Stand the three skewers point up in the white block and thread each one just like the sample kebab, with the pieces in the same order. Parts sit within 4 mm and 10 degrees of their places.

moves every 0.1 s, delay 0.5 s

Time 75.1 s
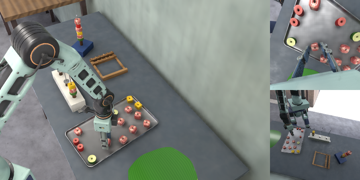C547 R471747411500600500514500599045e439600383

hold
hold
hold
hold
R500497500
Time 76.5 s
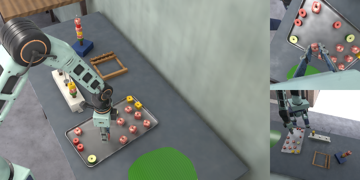C547 R469737413500600500506500600028e434595379

R481466531500490500500
R480466532500490500500
R480466533500491501500e492497500
R480467532500491501500
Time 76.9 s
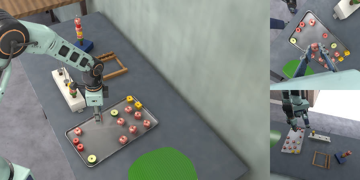C547 R461720425500600500491500600028e424588378

R481467531500490500500
R479468533500490500500
R479471534500491501500
R478480537501491501500
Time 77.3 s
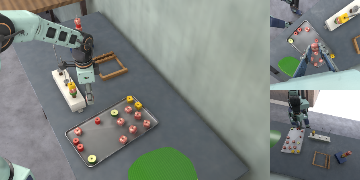C547 R452705439500600500477500597028e417585378

R477489537501491500500
R481496530500492500500
R488501519500495500500
R494502510
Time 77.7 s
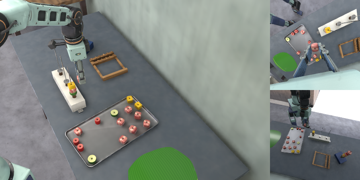C547 R443690453500600499462501593028e414585380

R497501504501499500500
R499500502
hold
hold
